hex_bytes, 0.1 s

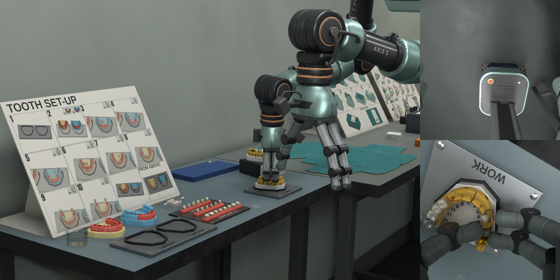R 164 437 1732, 2 99 10, -8 10 -99, 6, tips 0 -15 130, 12 12 130, -12 5 130. L 174 273 1148, 0 100 0, -56 0 83, 126, tips 0 75 145, 12 -74 147, -12 -74 147. Base. Camera 1293, 0 19 98, 100 -2 0

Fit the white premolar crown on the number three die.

8027F6801800800800F488007ED810800800800800813806800800800800800800000800800800800800800800800800800800800
